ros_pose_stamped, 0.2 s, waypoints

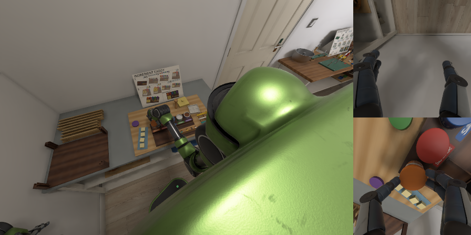R 550 -270 103, 14 3 -99, -97 -21 -14, 50, tips 0 -32 144, 12 34 146, -12 35 146. L 407 530 84, 11 8 -99, -86 50 -6, 126, tips 0 75 145, 12 -74 147, -12 -74 147. Base. Head -45 55. Camera 83 -50 871, 40 -40 -82, -70 -71 0
right_pose: {position: {x: 0.5500, y: -0.2705, z: 0.1026}, orientation: {x: -0.777, y: 0.625, z: -0.046, w: 0.055}}
right_gripper: {position: 0.0499}
right_thumb: {thumb_x: 0.0000, thumb_y: -0.0325, thumb_z: 0.1445}
right_index: {index_x: 0.0115, index_y: 0.0343, index_z: 0.1465}
right_middle: {middle_x: -0.0115, middle_y: 0.0347, middle_z: 0.1464}
left_pose: {position: {x: 0.4065, y: 0.5299, z: 0.0839}, orientation: {x: -0.500, y: 0.863, z: 0.006, w: 0.069}}
left_gripper: {position: 0.1261}
left_thumb: {thumb_x: 0.0000, thumb_y: 0.0752, thumb_z: 0.1454}
left_index: {index_x: 0.0115, index_y: -0.0741, index_z: 0.1465}
left_middle: {middle_x: -0.0115, middle_y: -0.0741, middle_z: 0.1465}
base: {forward: 0.0000, left: 0.0000, turn_left: 0.000}
head: {pan: -0.780, tilt: 0.964}

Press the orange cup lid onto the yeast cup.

right_pose: {position: {x: 0.5492, y: -0.2708, z: 0.0996}, orientation: {x: -0.776, y: 0.627, z: -0.046, w: 0.054}}
right_gripper: {position: 0.0351}
right_thumb: {thumb_x: 0.0000, thumb_y: -0.0012, thumb_z: 0.1329}
right_index: {index_x: 0.0115, index_y: 0.0074, index_z: 0.1386}
right_middle: {middle_x: -0.0115, middle_y: 0.0068, middle_z: 0.1385}
left_pose: {position: {x: 0.4068, y: 0.5298, z: 0.0839}, orientation: {x: -0.500, y: 0.864, z: 0.007, w: 0.069}}
